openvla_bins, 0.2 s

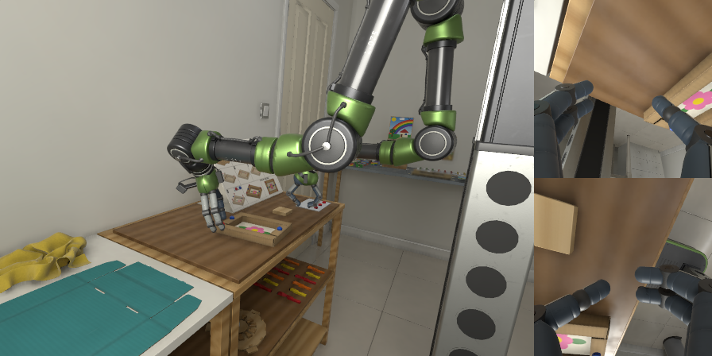R 141 109 1150, -4 98 21, 99 7 -15, 24, tips 0 -21 129, 12 20 131, -12 20 130. L -130 116 833, 25 95 20, 4 -22 97, 66, tips 0 42 146, 12 -41 147, -12 -41 147. Base. Camera 1195, 6 -97 -22

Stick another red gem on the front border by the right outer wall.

145 122 162 126 150 134 50 128 128 128 128 128 128 128 128 128 128 128 128 128 128 128 134 128 128 128 128 128 128 128 128 128 128 128 128
